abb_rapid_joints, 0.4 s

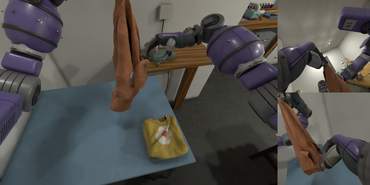R joints 93 18 -52 52 119 -80 -16, 554 20 289, -59 53 -61, 56 81 16, 45, tips 15 17 124, 21 76 125, 4 76 125, -13 77 121. L joints 85 31 -19 75 142 -83 -51, 486 104 501, -19 -88 -42, 9 42 -91, 0, tips 12 -48 122, 22 -47 125, 3 -48 126, -13 -47 122. Torso joints 459. Base. Head 8 48. Camera 152 11 544, 66 9 -74, 14 -99 0
T_ROB_R: MoveAbsJ [93.1,17.6,-51.8,51.5,119.0,-80.4,-16.2], vmax, fine, tool0;
T_ROB_R: g_MoveTo 44.8;
T_ROB_R: Set_thumb [15.5,16.6,124.0];
T_ROB_R: Set_index [21.0,76.5,125.4];
T_ROB_R: Set_middle [4.3,76.4,125.1];
T_ROB_R: Set_ring [-12.6,77.1,121.4];
T_ROB_L: MoveAbsJ [85.2,30.6,-19.4,75.4,141.8,-83.4,-51.1], vmax, fine, tool0;
T_ROB_L: g_MoveTo 0.0;
T_ROB_L: Set_thumb [12.0,-48.2,121.9];
T_ROB_L: Set_index [21.8,-46.9,124.5];
T_ROB_L: Set_middle [3.0,-48.2,125.8];
T_ROB_L: Set_ring [-12.6,-47.1,121.8];
Set_torso [459.1];
Set_base [0.0,0.0,0.0];
Set_head [8.0,47.9];

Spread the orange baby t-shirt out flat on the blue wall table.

T_ROB_R: MoveAbsJ [97.6,18.0,-58.1,52.0,119.5,-85.0,-11.0], vmax, fine, tool0;
T_ROB_R: g_MoveTo 44.7;
T_ROB_R: Set_thumb [15.2,15.8,124.1];
T_ROB_R: Set_index [21.0,76.5,125.0];
T_ROB_R: Set_middle [4.1,76.8,125.4];
T_ROB_R: Set_ring [-13.2,76.3,121.6];
T_ROB_L: MoveAbsJ [85.3,30.5,-19.4,75.3,141.8,-83.5,-51.1], vmax, fine, tool0;
T_ROB_L: Set_thumb [21.2,-82.9,98.8];
T_ROB_L: Set_index [17.3,-21.8,110.5];
T_ROB_L: Set_middle [5.7,-33.9,117.4];
T_ROB_L: Set_ring [-12.6,-47.0,121.8];
